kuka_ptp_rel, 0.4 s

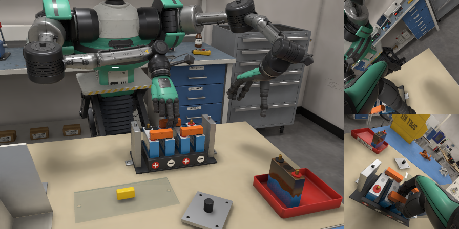R joints 86 15 -90 114 42 -102 104, 415 62 111, 3 1 -100, 99 -16 3, 12, tips 15 32 124, 24 59 125, 7 59 125, -10 43 56, -22 42 51. L joints 111 36 -119 59 129 -115 -160, 491 293 162, -5 -10 -99, 100 2 -6, 96, tips 15 18 120, 21 -108 123, 4 -113 122, -13 -113 118, -27 -105 101. Torso joints 254. Base. Camera 1211 -288 510, -84 37 -40, 40 92 2

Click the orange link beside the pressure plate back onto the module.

R: PTP_REL {A1 -0.22, A2 0.11, A3 -0.14, A4 0.03, A5 -0.23, A6 0.12, A7 0.02}
R: GRIP(13.3)
R: SET_thumb({thumb_x -2.5, thumb_y -28.1, thumb_z 10.7})
R: SET_index({index_x 2.8, index_y 14.4, index_z 5.1})
R: SET_middle({middle_x 1.5, middle_y 15.1, middle_z 6.1})
L: PTP_REL {A1 -0.14, A2 -0.13, A3 -0.02, A4 -0.25, A5 -0.02, A6 -0.01, A7 -0.13}
